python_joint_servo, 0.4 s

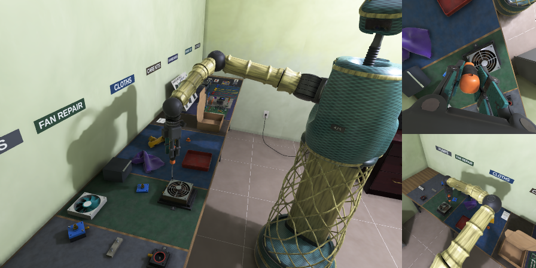R joints 115 67 51 93 -81 -73 35, 737 -555 238, 1 0 -100, 24 97 0, 31. Torso joints 820. Base. Camera 1353 160 858, -66 -58 -48, -68 73 6
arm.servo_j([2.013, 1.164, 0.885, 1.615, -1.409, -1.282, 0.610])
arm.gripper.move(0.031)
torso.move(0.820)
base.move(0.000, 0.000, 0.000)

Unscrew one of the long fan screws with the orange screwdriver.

arm.servo_j([2.045, 1.155, 0.840, 1.615, -1.397, -1.266, 1.456])
arm.gripper.move(0.000)
